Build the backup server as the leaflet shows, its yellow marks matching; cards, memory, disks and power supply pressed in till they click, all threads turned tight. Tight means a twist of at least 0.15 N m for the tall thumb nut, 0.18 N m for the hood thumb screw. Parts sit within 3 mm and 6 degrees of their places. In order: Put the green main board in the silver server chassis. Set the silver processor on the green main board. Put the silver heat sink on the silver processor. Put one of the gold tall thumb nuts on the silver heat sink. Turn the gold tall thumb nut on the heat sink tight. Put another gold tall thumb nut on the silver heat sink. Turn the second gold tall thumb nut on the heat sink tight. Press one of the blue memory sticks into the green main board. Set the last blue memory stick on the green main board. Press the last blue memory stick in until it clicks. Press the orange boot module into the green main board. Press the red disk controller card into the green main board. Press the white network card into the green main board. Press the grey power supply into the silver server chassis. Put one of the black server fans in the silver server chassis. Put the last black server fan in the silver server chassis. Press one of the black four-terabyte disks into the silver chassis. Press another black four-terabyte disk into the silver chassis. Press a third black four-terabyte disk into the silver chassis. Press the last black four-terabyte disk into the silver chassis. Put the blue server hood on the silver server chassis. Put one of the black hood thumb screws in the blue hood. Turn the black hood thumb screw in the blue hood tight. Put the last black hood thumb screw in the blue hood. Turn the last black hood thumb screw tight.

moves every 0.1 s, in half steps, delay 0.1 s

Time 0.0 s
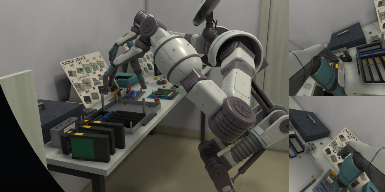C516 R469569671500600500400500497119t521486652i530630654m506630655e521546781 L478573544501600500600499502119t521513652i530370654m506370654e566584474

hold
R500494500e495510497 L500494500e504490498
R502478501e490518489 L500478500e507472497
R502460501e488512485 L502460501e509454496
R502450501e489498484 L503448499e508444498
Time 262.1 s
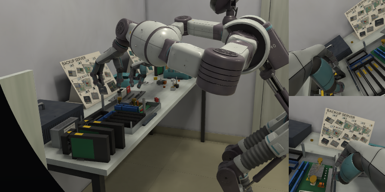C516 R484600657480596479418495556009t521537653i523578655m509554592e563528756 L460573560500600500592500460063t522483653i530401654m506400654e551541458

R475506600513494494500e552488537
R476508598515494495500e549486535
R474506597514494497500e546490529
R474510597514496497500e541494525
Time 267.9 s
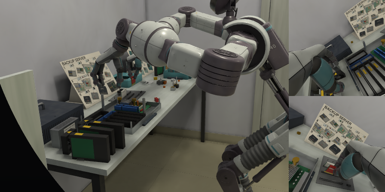C516 R481594674491600504413490549000t521549653i525569655m509555579e567514756 L460573560500600500592500460063t522483653i530401654m506400654e551541458

R530502396501504498500e430492428
R529502398501504498500e432494424
R530504396e434498421
R529504398500504500500e436502417
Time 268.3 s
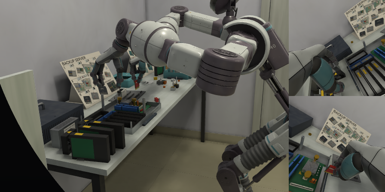C516 R487594652491600504415491551000t521549653i525569655m509555579e552512742 L460573560500600500592500460063t522483653i530401654m506400654e551541458

R528512402e439504412
R525530412501504498500e443514417
R517548435e455528436
R509564468e470540465
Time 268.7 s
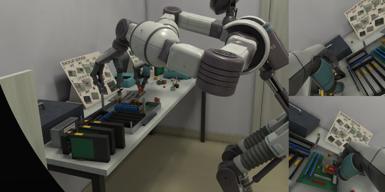C516 R493597632491600504416490554000t521549653i525569655m509555579e540514724 L460574560500600500592500460063t522483653i530401654m506400654e551542458

R503564492e483542489
R501550503e492530497
R502532501e496518500
R502516501
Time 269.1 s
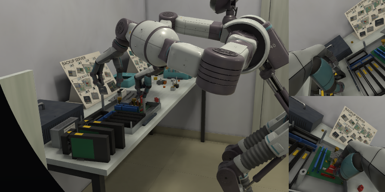C516 R494609628492600504416491554000t521549653i525569655m509555579e535521719 L460573560500600500592500460063t522483653i530401654m506400654e551541458

hold
R500498500
hold
hold
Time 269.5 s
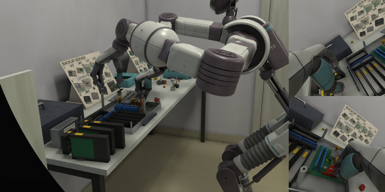C516 R494611628492600504416491554000t521549653i525569655m509555579e535522719 L460573560500600500592500460063t522483653i530401654m506400654e551541458

R500504500496498502500
R502508501492498505500
R503512502492498505500
R501516503
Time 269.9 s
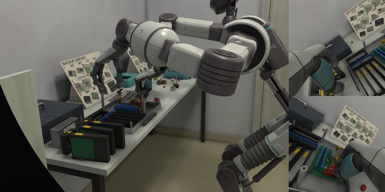C516 R494611627490600502416491553000t521549653i525569655m509555579e535523721 L460574560500600500592500460063t522483653i530401654m506400654e551541458

R499516502499498502500
R500516500
hold
R500504500
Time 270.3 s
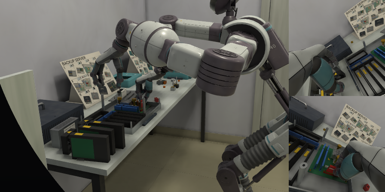C516 R494615628489599500415490553000t521549653i525569655m509555579e536526722 L460574560500600500592500460063t522483653i530401654m506400654e551541458

hold
hold
R501508498
R500516500e498502496
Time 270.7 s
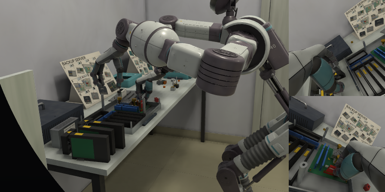C516 R494615628489599500416490553000t521549653i524569655m509555579e536526722 L460573560500600500592500460063t522483653i530401654m506400654e551541458

R500522500t507532486m500501500
R501526498
Rt505532485
R498526499
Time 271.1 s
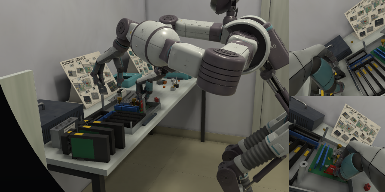C516 R495615628488599500416490553000t521550653i524569655m509555579e535526722 L461573560500600500592500460063t522483653i530401654m506400654e551541458

R498520499
R498514499
R498508499
R500504500
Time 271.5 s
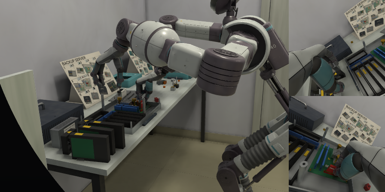C516 R495615628488599500416490553000t521550652i524570655m509556579e535526722 L460573560500600500592500460063t522483653i530401654m506400654e551541458

R500502500
hold
hold
R501492498
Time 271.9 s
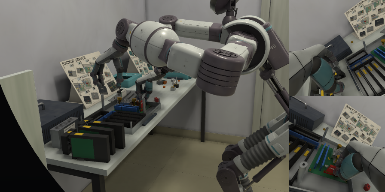C516 R494615628488599500416490553000t521550652i524569655m509556579e535526722 L460573560500600500592500460063t522483653i530401654m506400654e551541458

R501482498
R500476500e503478502
R499478502 Le500500500
R500486500
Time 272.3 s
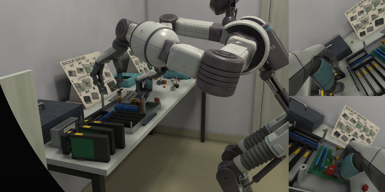C516 R495612628489599500415490553000t521550652i524569655m509556579e536524722 L460574560500600500592500460063t522483653i530401654m506400654e551542458

hold
hold
hold
R498506499503500499500
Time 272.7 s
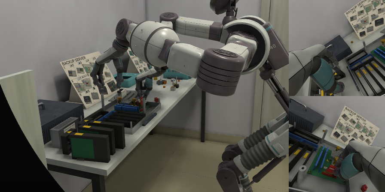C516 R495611628489599500415490553000t521550652i524569655m509556579e536522722 L460573560500600500592500460063t522483653i530401654m506400654e551541458

R498512499
R498516499503500499500
R500516500
R500516500
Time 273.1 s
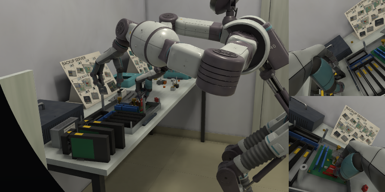C516 R494613628489599502415490552000t521550652i524569655m509556579e535523721 L460573560500600500592500460063t522483653i530401654m506400654e551541458

R500514500
hold
hold
hold
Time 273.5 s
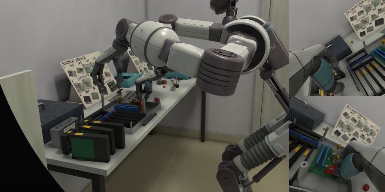C516 R494615628489599502415490552000t521550652i524569655m509556579e535525720 L460573560500600500592500460063t522483653i530401654m506400654e551541458

R498508499
R500514500
R501520498
R500520500
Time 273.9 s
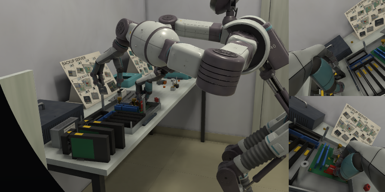C516 R494616628489599502416490552000t521550652i524569655m509556579e535526720 L460573560500600500592500460063t522483653i530401654m506400654e551541458

R500520500
hold
R499514502
R499508502
R499502502
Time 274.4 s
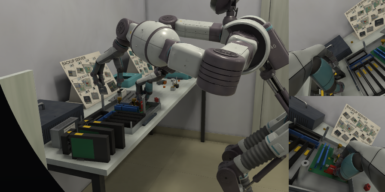C516 R494616628488599502416489552000t521550652i524569655m509556579e535526720 L460573560500600500592500460063t522483653i530401654m506400654e551541458

R500496500
hold
hold
hold
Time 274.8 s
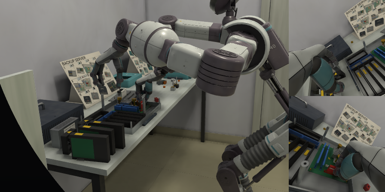C516 R494616628489599502415490552000t521550652i524569655m509556579e535526720 L460574560500600500592500460063t522483653i530401654m506400654e551542458

Rt504525490i505475489
Rt501509497i501491497
Rt500499500i500501500
R500498500
hold
Rt500500499i500500499
Rt501498500i500502500
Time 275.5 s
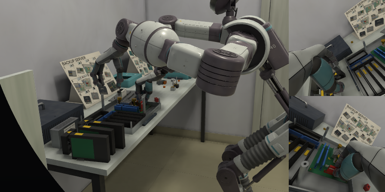C516 R494616628489599502415490552000t520547653i524572655m509556579e535526720 L460573560500600500592500460063t522483653i530401654m506400654e551541458

Rt501497500i500504500
Rt501497500
Rt500497500i500501500m500500502
R500498500m500497505
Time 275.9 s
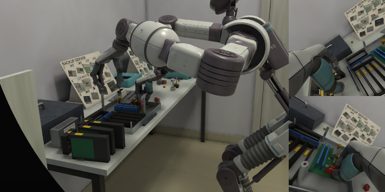C516 R494615628489599502415490552001t521544653i524575655m509556579e535526721 L460573560500600500592500460063t522483653i530401654m506400654e551541458

R500490500t500498500m500499509
R500478500m500500505e503480502
R500468500m500500503
R500462500m499500506
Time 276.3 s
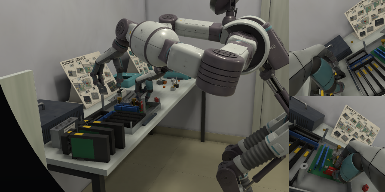C516 R494612628489599502415490552002t521542653i524575655m509554586e535524721 L460574560500600500592500460063t522483653i530401654m506400654e551542458

R500464500
R500470500m500500503
Rm500501502
R500496500
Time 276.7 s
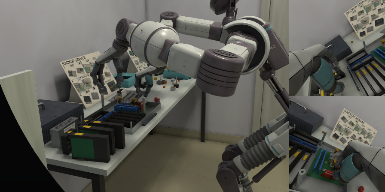C516 R494606628489599502415490552002t521542653i524575655m508554592e536520722 L460573560500600500592500460063t522483653i530401654m506400654e551542458

R500500500
hold
R499498502t500497501i499503500
R495486511t500495501i499504500e508488510
R491476522497500501500i499504500e519478526
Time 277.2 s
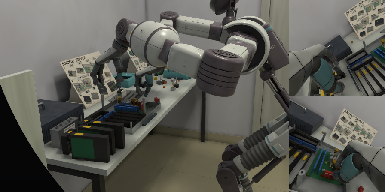C516 R494605628489599502415490552004t521541653i524576655m508555593e537520722 L460573560500600500592500460063t522483653i530401654m506400654e551542458

R482474548493498503500
R473482570491496504500
R464488591489496503500e568502599
R463500597486498503500e574512601
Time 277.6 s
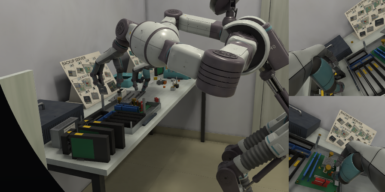C516 R490601638487599497415491551009t521537654i523579655m508555593e544517732 L460573560500600500592500460063t522483653i530401654m506400654e551542458

R460504598486498503500e577516595
R460508598488496504500e579524589
R460506598487496506500e579528580
R463506597487496506500e579526573
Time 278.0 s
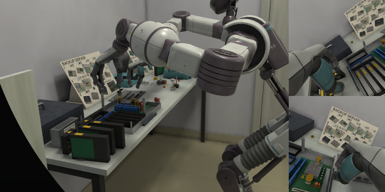C516 R481601658486598488414494550009t521537654i523579655m508555593e559520751 L460573560500600500592500460063t522483653i530401654m506400654e551541458

R462508599488498504500e576524567
R460506598488498504500e573526557
R461506596485496505500e569524548
R463506593487496506500e565522543
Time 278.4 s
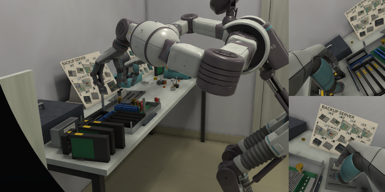C516 R473603678484596479413496549009t521537654i523579655m508555593e574525764 L460573560500600500592500460063t522483653i530401654m506400654e551542458

R467506583488498504500e553518533
R473510570491498504500e538516522
R480512547493498503500 Le500498500
R490518524496500502500e510512506
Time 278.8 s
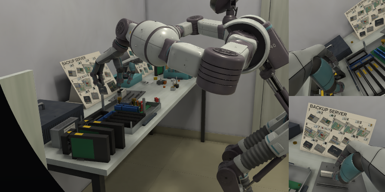C516 R467604694482594471412497547009t521537654i523579655m508555593e586529771 L460573560500600500592500460063t522483653i530401654m506400654e551541458

R499522509e502512504
Le500500500
hold
hold
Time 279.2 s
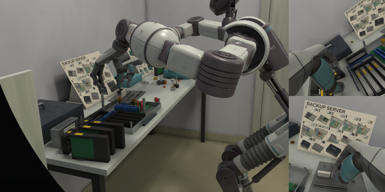C516 R466607696481594470412497547009t521537654i523579655m508555593e587531773 L460573560500600500592500460063t522483653i530401654m506400654e551543458

hold
hold
R498514499
R500528500
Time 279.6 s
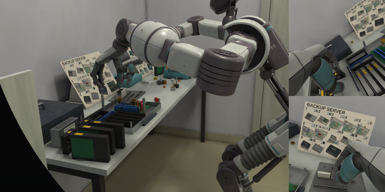C516 R466607696481594470412497547009t521537654i523579655m508555593e587530772 L460574560500600500592500460063t522483653i530401654m506400654e551541458

R500538500
R500540500
R500536500
R500528500
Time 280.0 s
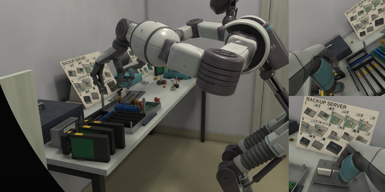C516 R466614696481594470412497547009t521537654i523579655m508555593e586534772 L460573560500600500592500460063t522483653i530401654m506400654e551541458

R500514500
hold
hold
hold
Rt500506500i500497500
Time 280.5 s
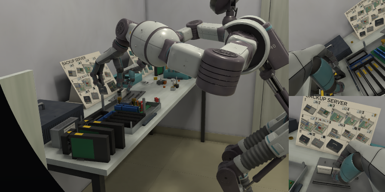C516 R466617696481594470412497547009t521537654i523579655m508555593e586537772 L460573560500600500592500460063t522483653i530401654m506400654e551541458

Rt501507499i501495500
Rt501507499
Rt500506500i500495500
Rt500503500i500495500
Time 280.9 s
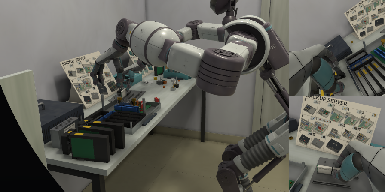C516 R466617696481594470412497547000t522544653i524574655m508555593e586537772 L460573560500600500592500460063t522483653i530401654m506400654e551541458

Rt500503500
Rt500504500i501495500
Rt500506498i501494498m500500499
Rt502518493i503482492m500499496
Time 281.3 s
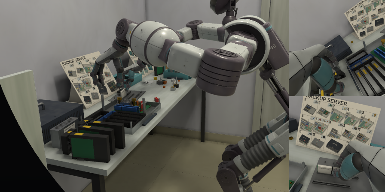C516 R466617696481594470412497547000t521546654i524571656m508555593e586537772 L460573560500600500592500460063t522483653i530401654m506400654e551541458

Rt504530486i506471485
Rt504533485i506468484m500500496
Rt504531486i506469485m500500496
Rm500500496
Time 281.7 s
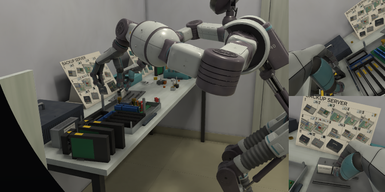C516 R466617696481594470412497547000t521549652i525569654m508554589e586537772 L460573560500600500592500460063t522483653i530401654m506400654e551541458

Rm500500496
Rm500500496
R500490500
R500474500m500500496
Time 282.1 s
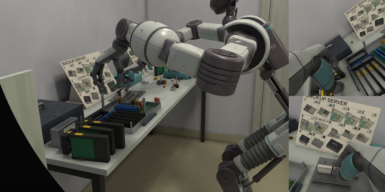C516 R466617696481594470412497547000t521549652i525569654m508554583e586537772 L460573560500600500592500460063t522483653i530401654m506400654e551541458

R500450500e506472501
R501432498e507458500
R505418489t505531486m500501498e507454500 Le500500500
R513412472e502454497
